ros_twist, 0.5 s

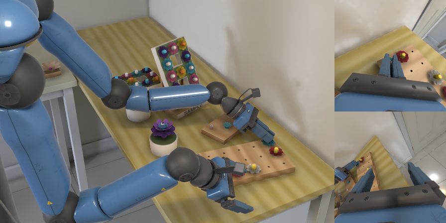R 568 -229 129, 74 18 -65, -11 -92 -38, 94. L 757 66 53, 70 -42 -57, -51 -86 0, 9. Base. Camera 252 -1011 922, 13 82 -55, 98 -17 -2

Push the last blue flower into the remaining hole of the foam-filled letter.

right_twist: {linear: {x: 0.000, y: 0.000, z: 0.000}, angular: {x: 0.00, y: 0.00, z: 0.00}}
right_gripper: {position: 0.094}
left_twist: {linear: {x: -0.003, y: 0.004, z: 0.059}, angular: {x: 0.00, y: 0.00, z: 0.01}}
left_gripper: {position: 0.009}
cmd_vel: {linear: {x: 0.000, y: 0.000}, angular: {z: 0.000}}
